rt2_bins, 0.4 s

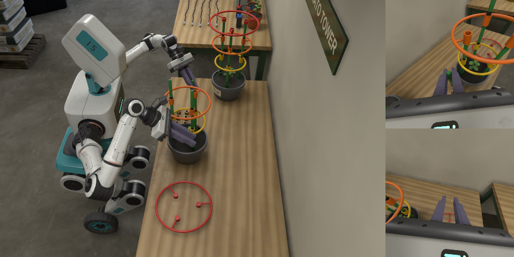R 490 -316 420, 77 0 -64, 0 -100 0, 25. L 497 116 312, 48 -54 -70, -75 -67 1, 13. Base. Camera 507 -1111 1333, -1 68 -73, 100 1 -1

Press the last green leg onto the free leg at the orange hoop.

0 128 128 128 128 128 128 206 146 114 199 128 129 131 255 128 128 128
